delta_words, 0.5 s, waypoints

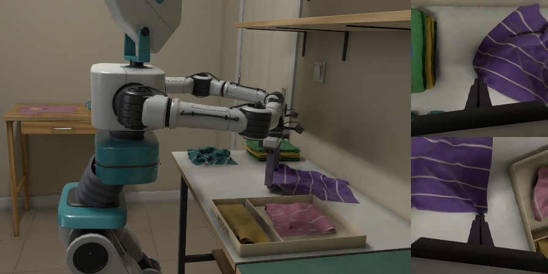R 240 476 1368, -1 100 0, -28 0 -96, 1. L 298 478 1583, 10 99 4, 39 0 -92, 2. Base. Camera 513, 1 23 97, 100 -5 0

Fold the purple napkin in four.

R left 12 up 15 near 3 ccw 5 close 1 L left 29 up 16 away 3 cw 3 tipleft 1 close 2 B500500500
